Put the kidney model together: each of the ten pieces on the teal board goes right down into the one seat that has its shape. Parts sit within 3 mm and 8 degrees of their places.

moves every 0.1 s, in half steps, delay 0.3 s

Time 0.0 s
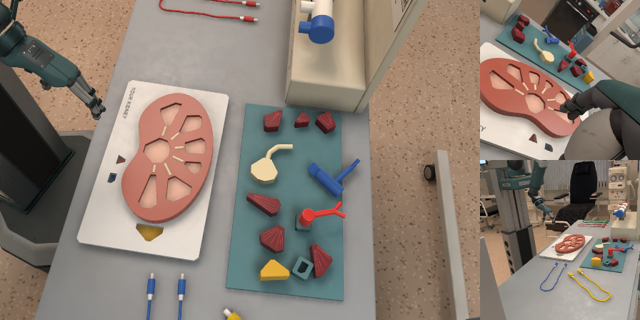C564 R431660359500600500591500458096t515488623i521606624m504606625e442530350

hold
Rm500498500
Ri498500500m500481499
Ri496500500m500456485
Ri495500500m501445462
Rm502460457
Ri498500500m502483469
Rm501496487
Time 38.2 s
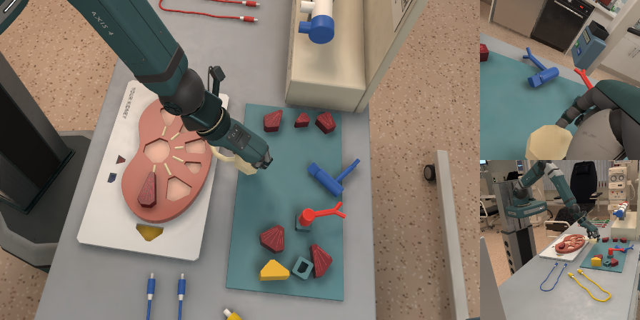C564 R512684344511598516585499447031t515515624i515577625m506545563e434559363

R395502514507514496500
R397502516506514497500
R401500514507514499500
R408500513506514497500
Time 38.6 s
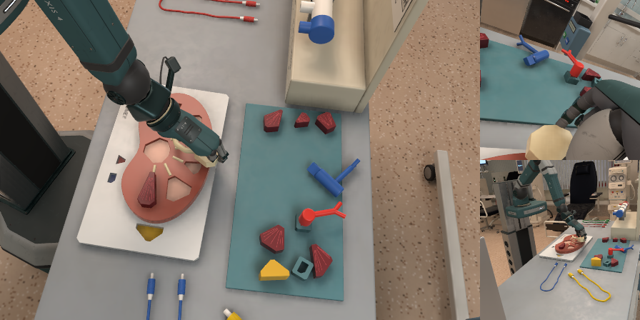C564 R493684347516597518580499440031t515515624i515577625m506545563e430553362

R425500510506512497500
R443502509504508499500
R470500504
hold
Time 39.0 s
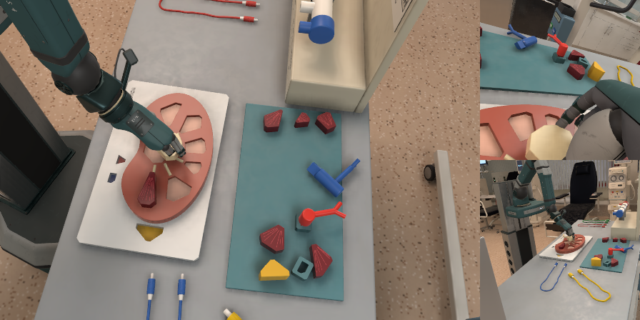C564 R473684349520596521573499432031t515515624i515577625m506545563e425548362

hold
hold
R500500500500500500500
R500502500t502508499m500500499
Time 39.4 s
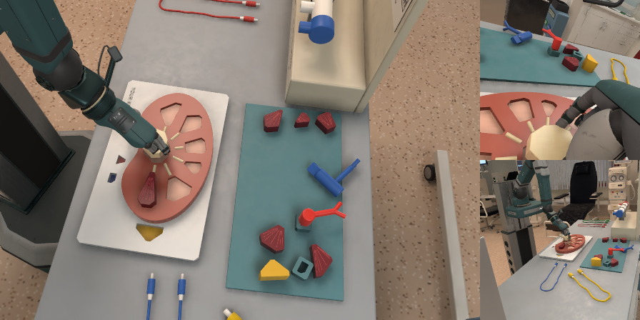C564 R468684350521595521572500430031t515515624i515577625m506545563e423547361

R500514500
R501524499499498501500
R501524499
R500516500
R500510500
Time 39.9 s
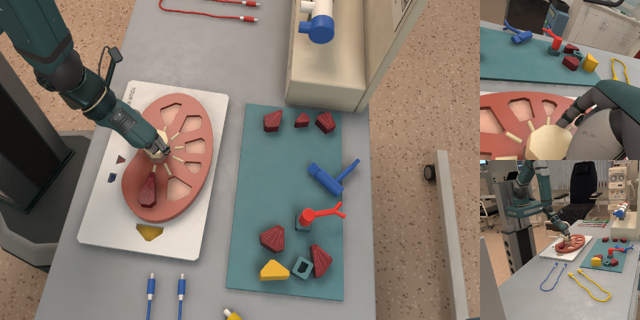C564 R468685350521595521572500430031t516515624i515577625m507545563e424548361

R500510500
R500508500
R500508500
hold
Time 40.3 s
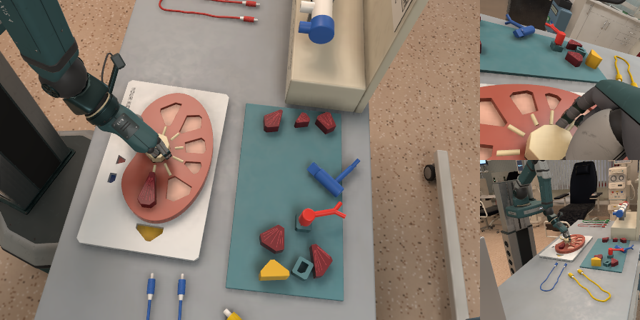C564 R468689350520596521572500431031t516515624i515577625m507545563e427552359

hold
hold
R500502500t500504500i500496500
Rt499500500i500499500
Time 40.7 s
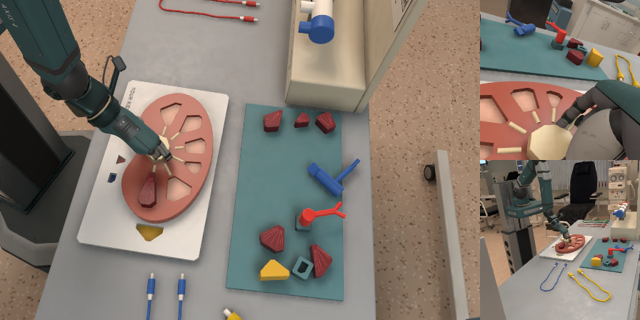C564 R468690350520596521572500431030t516515624i515577625m507545563e428553359

R500498500t500498500i500502500
R500494500t500496500i500504500
R500480500t500492500i500509500m500499503
R497468500t500494500m500499507
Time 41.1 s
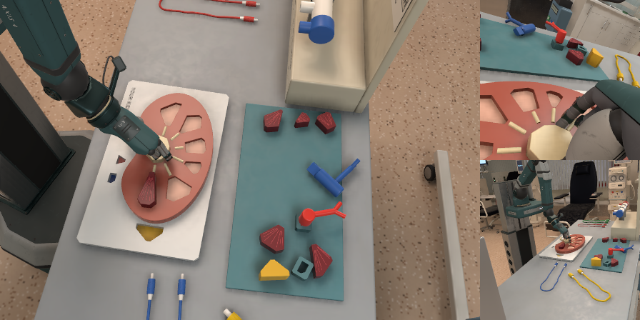C564 R468690350520596521572500431031t516514624i515577626m507545563e428553359

R500474500m500498507
R500488500i500501500m500500506
Rt499500500m500500505
hold
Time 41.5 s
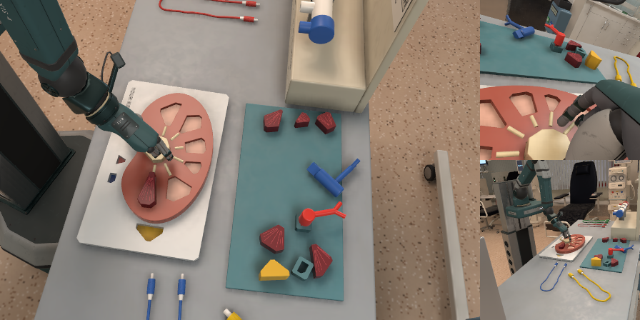C564 R468687350520596521572500431042t516508624i515585626m507544566e426550360

R503500497t499502500m500500503
R523500483500502497500t500506500i500496500m499500500
R547500465501506496500t500501500i500501500m500500501
R569498447501508493500t500504500i500496500m500500499
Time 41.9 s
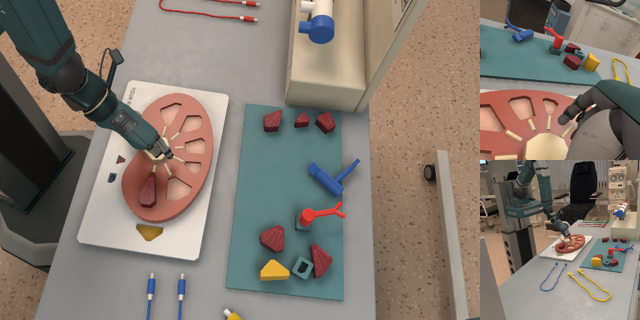C564 R468685350520596521572500431043t515507624i515586626m507543573e425549360

R582496438500510492500t500498500i500501500m500500501
R587496432500510489500
R590498429500510489500
R590498429500510489500
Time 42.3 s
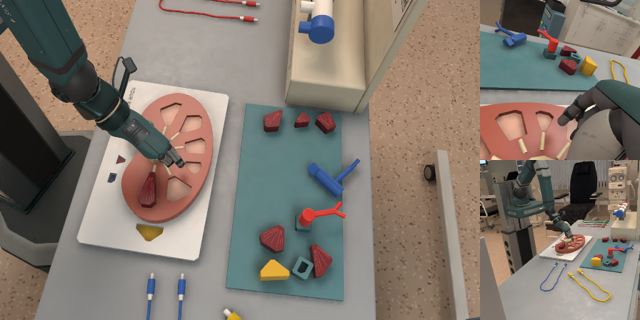C564 R479685342524595520569498428038t515511624i515584626m506543574e426552358

R590496429500510489500
R589496430500508489500
R589496430500508489500
R589498428500508489500
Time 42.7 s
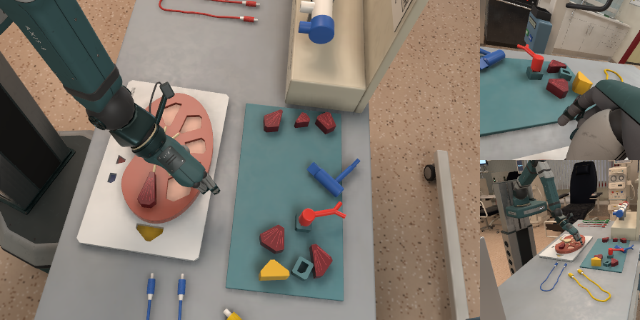C564 R496685330532593519564494423040t515509624i515585626m506543575e429557354

R589498428500508489500
R590496429500508489500
R590496429499508487500
R586498430499506487500
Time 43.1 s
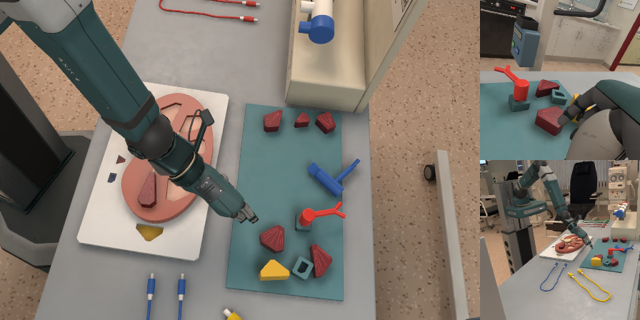C564 R515684316539590517559490420041t515508624i515585626m506543575e434566350

R579498435499506490500
R565498446500506492500
R549498459500504492500
R527498476
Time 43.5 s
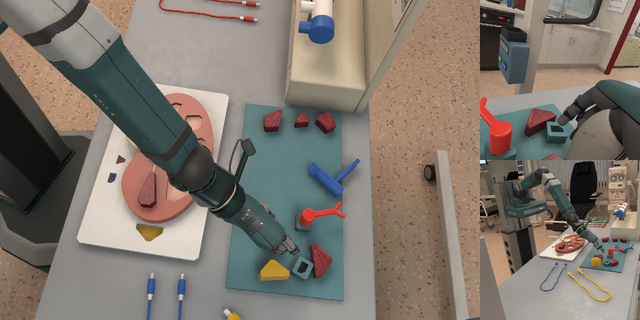C564 R534684302546587515554486417041t515508624i515585626m506543575e438580346

hold
R500500497
hold
hold
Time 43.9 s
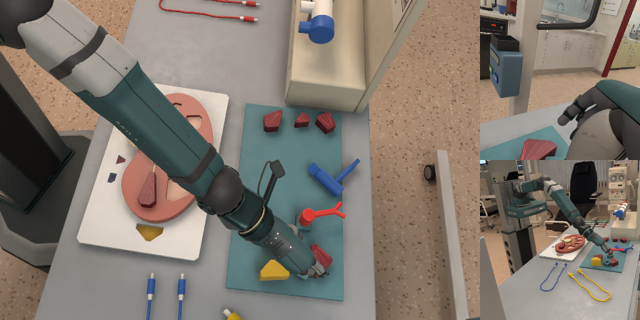C564 R545683294551585514551484415041t515508624i515585626m506543575e440591343

R518518507
R534538511501498499500
R535550513
R524546507501498499500
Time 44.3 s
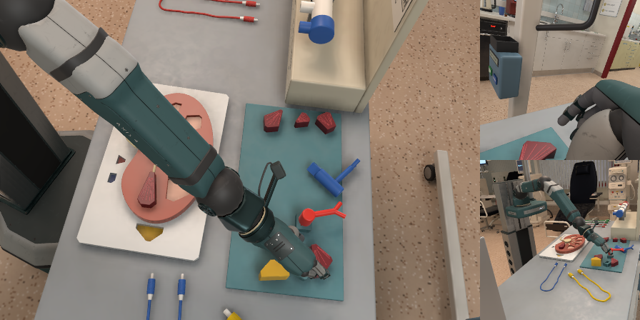C564 R545683294551585514550483415041t515508624i515585626m506543575e440591343

R510538504
R503530500
R500518500
R500508500
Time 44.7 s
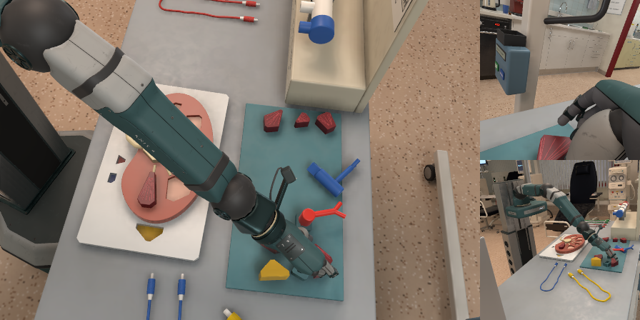C564 R551692296551585516552484416041t515508624i515585626m506543575e443604344

hold
hold
Rt500505500i500496500
hold
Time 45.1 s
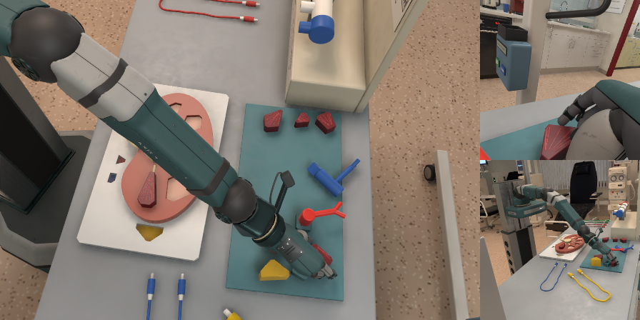C564 R552696296551584516552484416040t515509624i515585626m506543575e443609344

Rt500505500i500496500
Rt500504500i500495500
Rt499504500i500495500
Ri500495500
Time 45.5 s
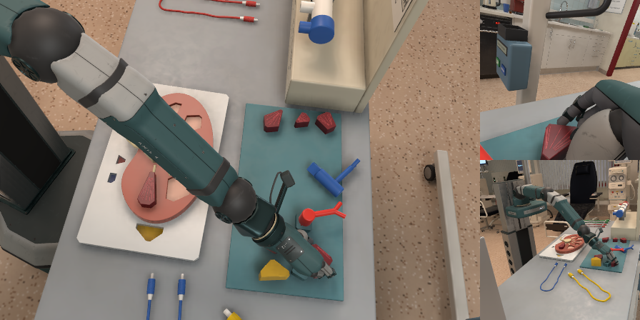C564 R552696296551584516552484416034t516513624i515582626m506543575e443609344

Rt500501500i500498500
Rt501505499i501494499m500500498
R499496499t501507499i501492499m500500497
R497468503m500500497
R492438509t500509499i500492499m500500497
R475422528500498500500m500500497
